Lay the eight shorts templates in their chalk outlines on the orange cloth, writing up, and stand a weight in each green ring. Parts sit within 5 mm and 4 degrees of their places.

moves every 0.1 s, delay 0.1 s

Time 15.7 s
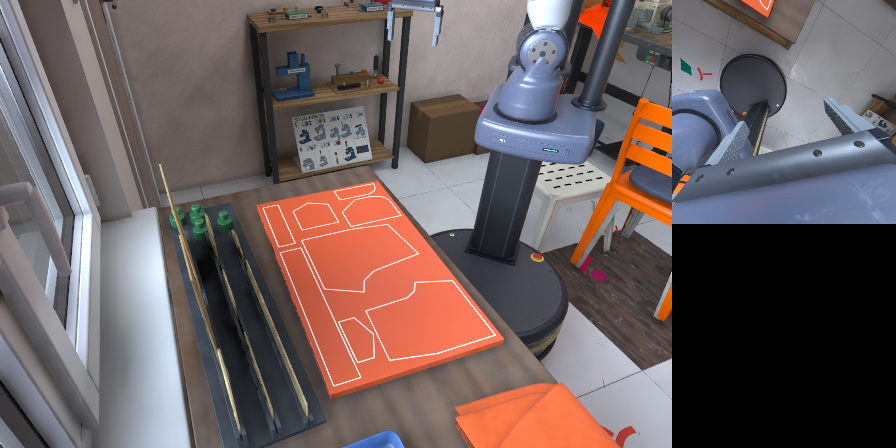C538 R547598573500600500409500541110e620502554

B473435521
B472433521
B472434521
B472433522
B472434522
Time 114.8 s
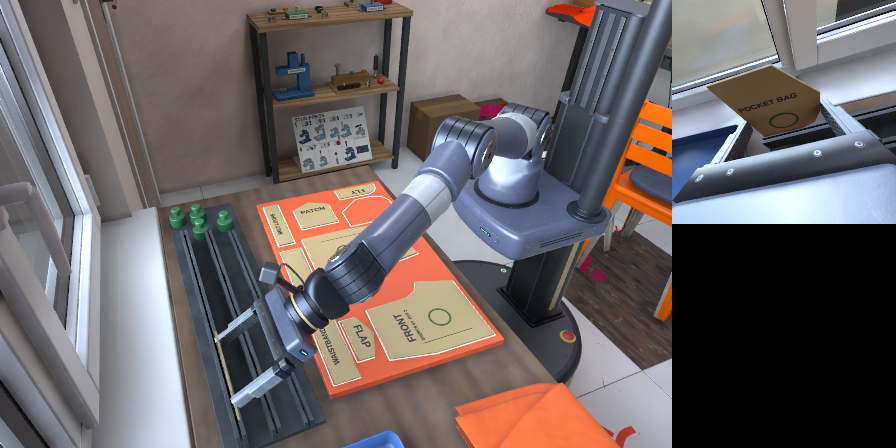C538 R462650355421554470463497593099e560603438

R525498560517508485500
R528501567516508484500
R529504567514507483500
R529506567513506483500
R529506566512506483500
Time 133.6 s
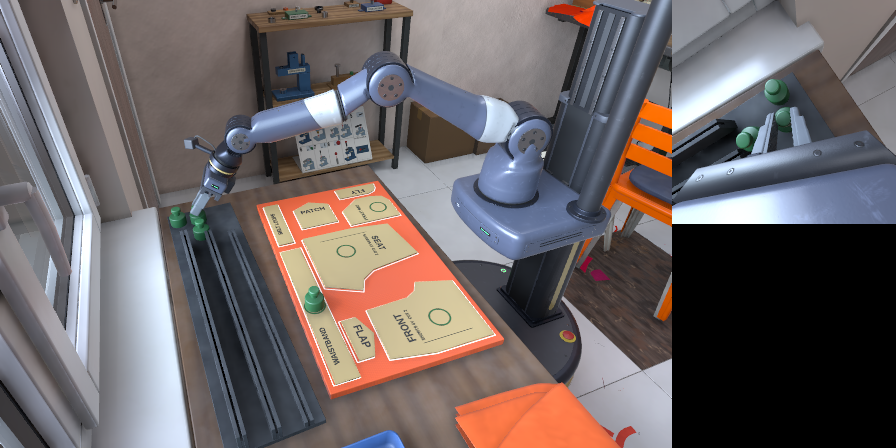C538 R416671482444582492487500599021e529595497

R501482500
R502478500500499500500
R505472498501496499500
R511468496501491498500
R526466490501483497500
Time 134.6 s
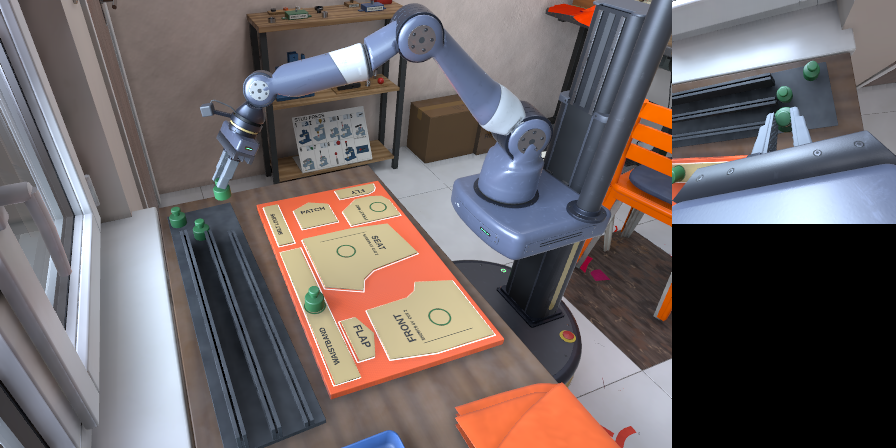C538 R439647474456585473447500585021e545570499

R564503477499476500500
R563506477498478501500
R562509477498479501500
R562512478498480501500
R562515478498483501500
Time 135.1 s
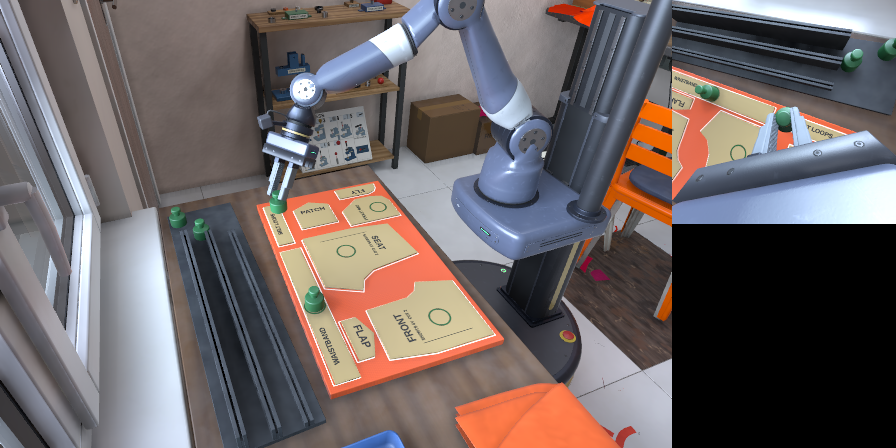C538 R472649461471584454416500554021e561555499

R560518480498487501500
R555522481498492501500
R546523485
R532521490
R518517495
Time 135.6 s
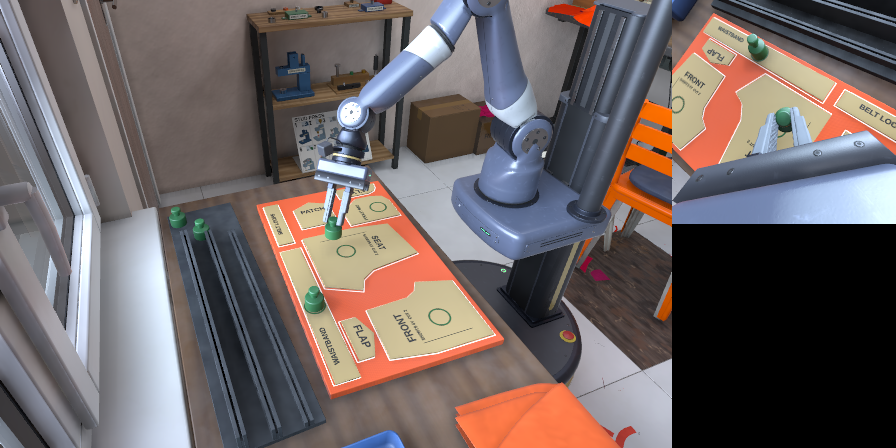C538 R504661451479582447407500537021e571550496

R508510499
hold
hold
hold
R500505500
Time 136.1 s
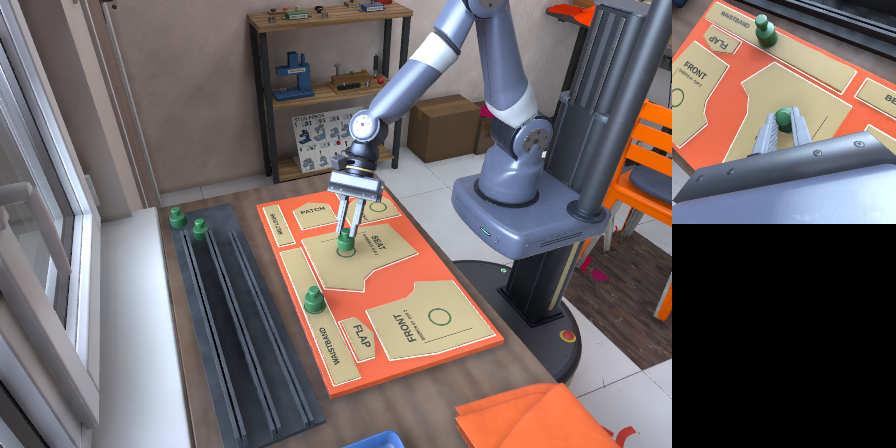C538 R507665450479582447407500537021e570550496

R501509500501501499500
R501509500
R500505501500500500517
R500502501
hold
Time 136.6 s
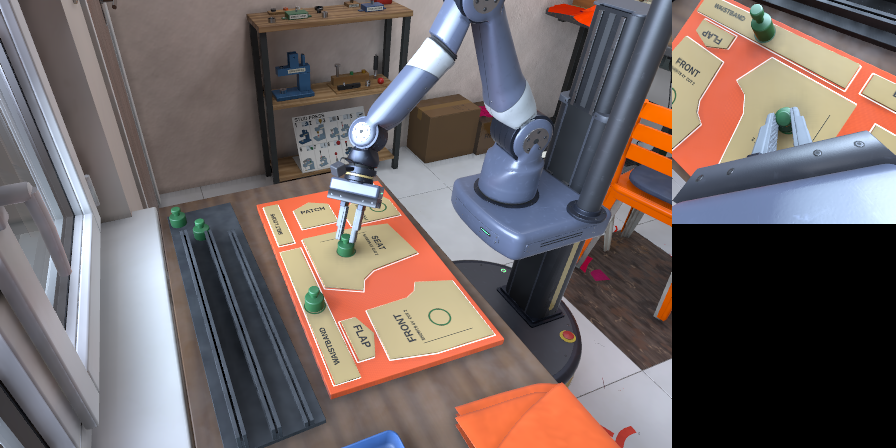C538 R507668450479582447407501537029e568552495

R501500500
R501499500
R501494501
R500487501
R500480500
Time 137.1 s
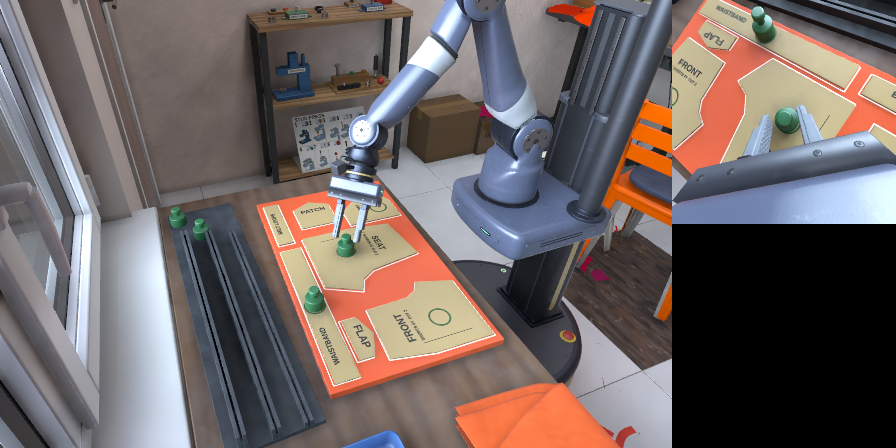C538 R507666450479582447407501537038e569551495

R500476500
R501483500
hold
hold
hold
hold
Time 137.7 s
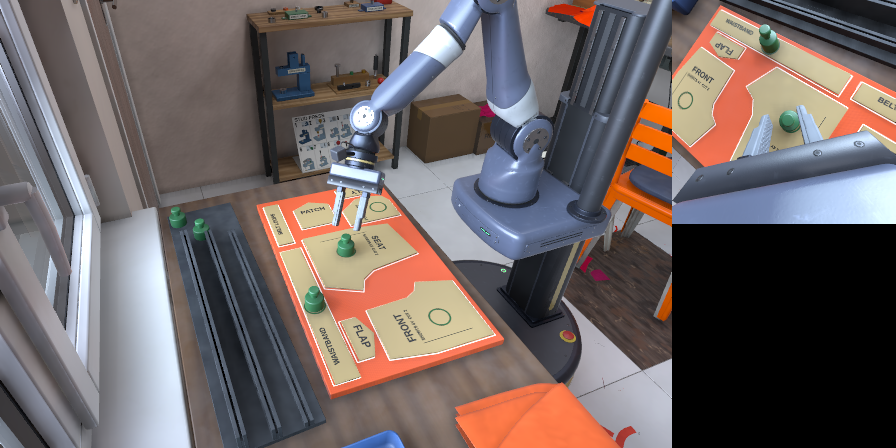C538 R507660450479582447407501537038e574548496

hold
R500500501
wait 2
R500499500
hold
R499498501
R494492503
R486486506500501500500
R470484510501506499500
R454485513502511498500
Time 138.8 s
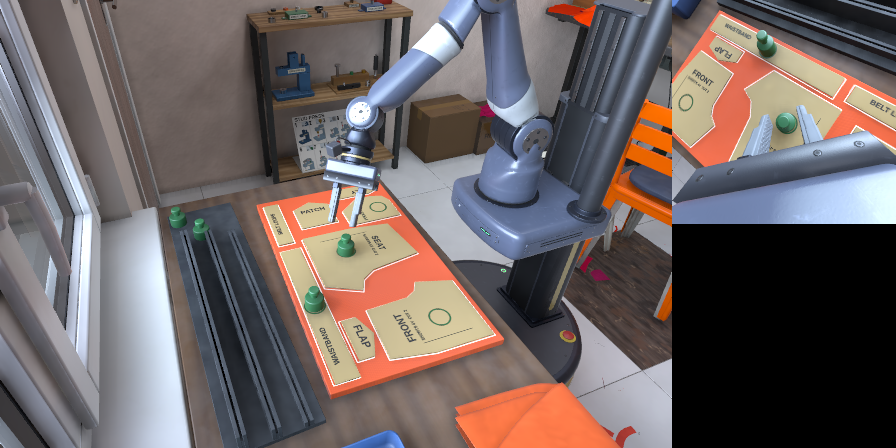C538 R502656451479583448408501539038e573549497

R443489514502516498500
R438493514502519499500
R435496514502521500500
R435498514502522500500
R436500513501523500500
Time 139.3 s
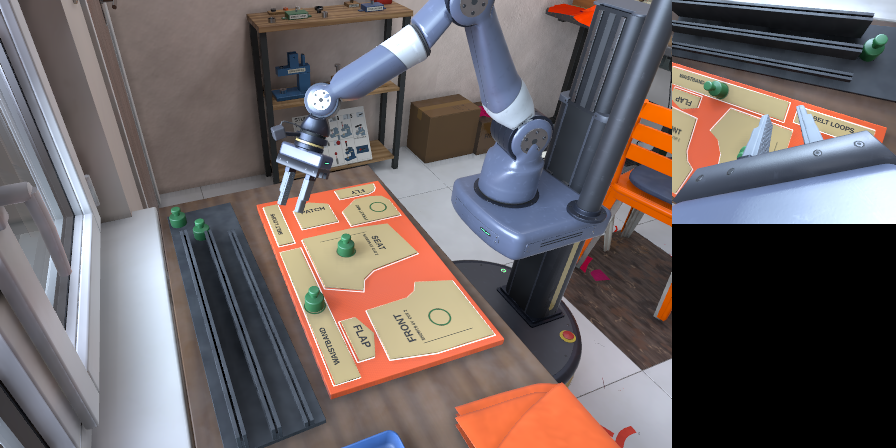C538 R473652457468585459423501563038e562555497

R435502513501523501500
R435505513500524502500
R436508513499524503500
R442511513499523504500
R449514511499521505500
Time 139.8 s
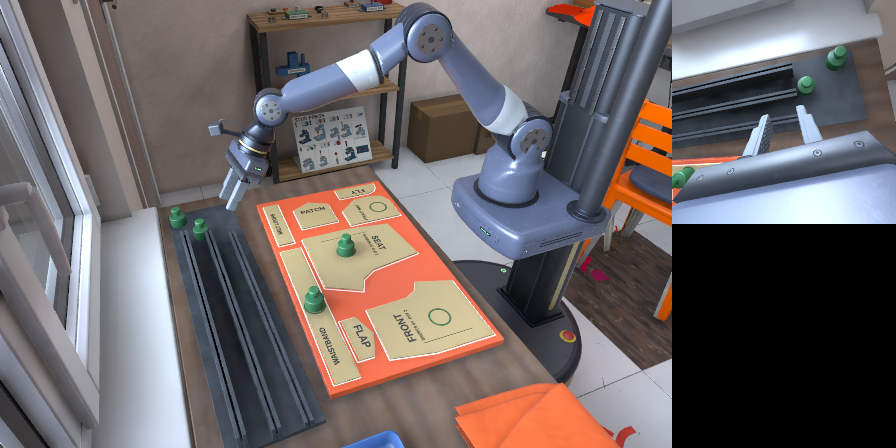C538 R435654465451585479460500592038e540577493

R465516507499515504500
R481515503499509503500
R492509501
hold
hold
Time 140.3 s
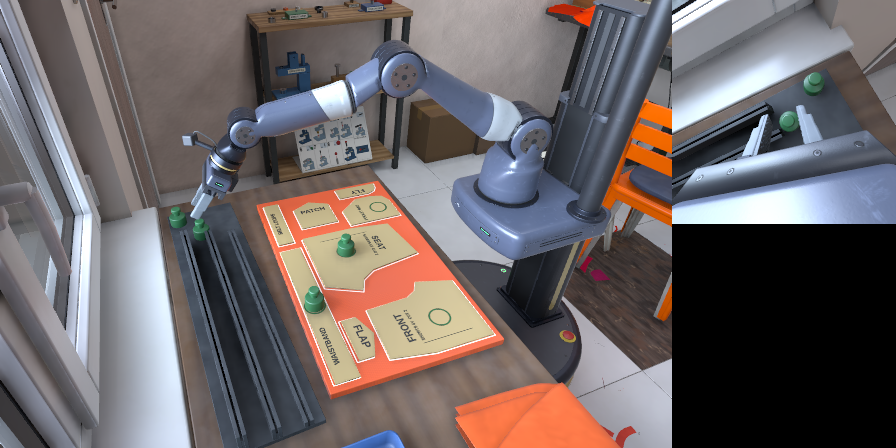C538 R421661467444582488479500598038e533588491

hold
hold
R501509501500501500500
R501519501
R501523501
R501519500
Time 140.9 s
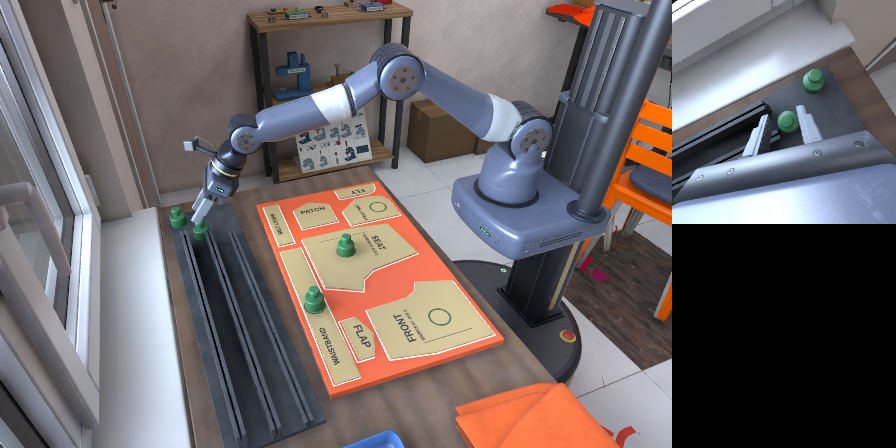C538 R421666467444582489480500598038e533589491

R501510500
hold
R501499501
R501499501500500500462
hold
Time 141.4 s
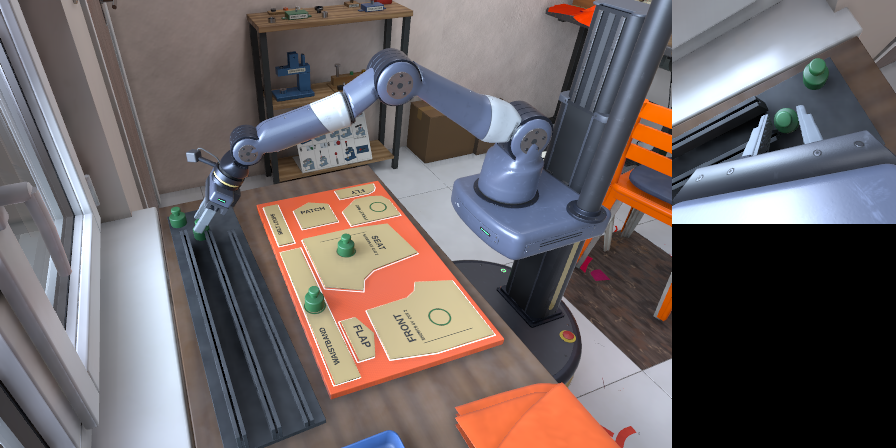C538 R421671468444582489480500598035e532591490

hold
hold
hold
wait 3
R501495500
R501489500
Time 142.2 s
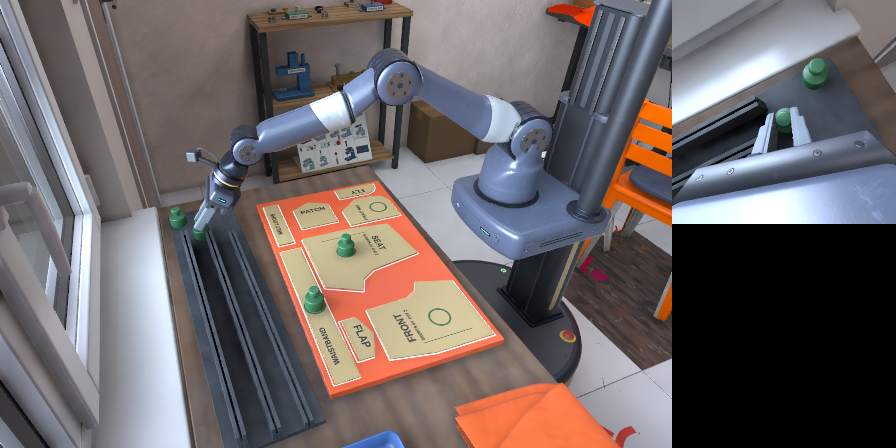C538 R421671468444582489480500598021e532591490

R500482500
R502478501499501500500
R512476504499506499500
R526477508500512498500
R543480511500516498500
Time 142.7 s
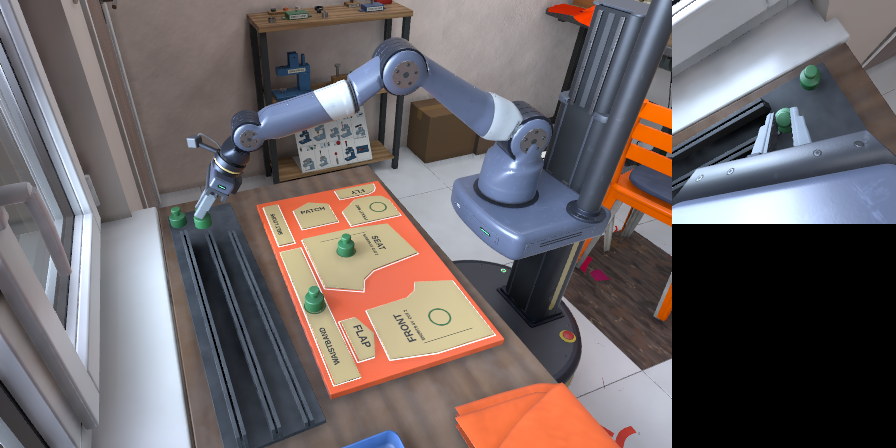C538 R427660469445583493489500599021e537582490

R557485515500517498500
R565489516500518499500
R566493516500517499500
R566495516501516499500
R567497516501515500500
